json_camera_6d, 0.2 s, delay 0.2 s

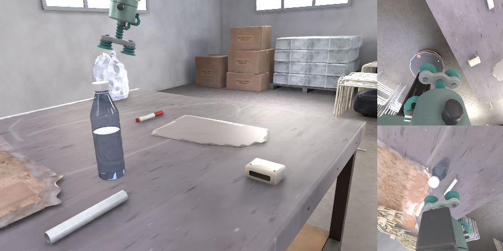R -148 -154 589, -24 91 34, 97 23 9, 40. L 124 -133 276, 3 95 31, -9 -31 95, 40. Camera 317, -3 -95 -31
{"right": {"position": [-0.148, -0.154, 0.589], "rotation": [-0.005, -0.349, 0.937, 0.970, 0.228, 0.090], "gripper": 0.040}, "left": {"position": [0.124, -0.133, 0.276], "rotation": [-0.996, 0.060, -0.072, -0.087, -0.307, 0.948], "gripper": 0.040}}

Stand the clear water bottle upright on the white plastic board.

{"right": {"position": [-0.158, -0.138, 0.597], "rotation": [-0.005, -0.348, 0.937, 0.969, 0.229, 0.091], "gripper": 0.000}, "left": {"position": [0.124, -0.133, 0.277], "rotation": [-0.996, 0.060, -0.072, -0.087, -0.307, 0.948], "gripper": 0.040}}
